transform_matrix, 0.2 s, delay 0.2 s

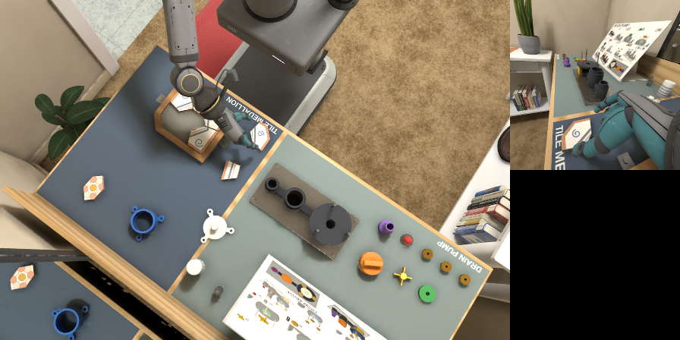R 403 184 52, -43 38 -82, 66 75 0, 43, tips 13 2 105, 13 77 105, 6 36 62. Base. Camera 644 366 1075, -16 -12 -98, -58 82 0
matrix: -0.614 0.659 -0.433 0.403 0.542 0.752 0.376 0.184 0.574 -0.003 -0.819 0.052; gripper: 0.043; thumb: 0.013 0.002 0.105; index: 0.013 0.077 0.105; middle: 0.006 0.036 0.062
base: 0.000 0.000 0.000

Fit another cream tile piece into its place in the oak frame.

matrix: -0.777 0.375 -0.506 0.407 0.316 0.927 0.203 0.194 0.545 -0.002 -0.839 0.049; gripper: 0.042; thumb: 0.013 0.001 0.105; index: 0.014 0.077 0.105
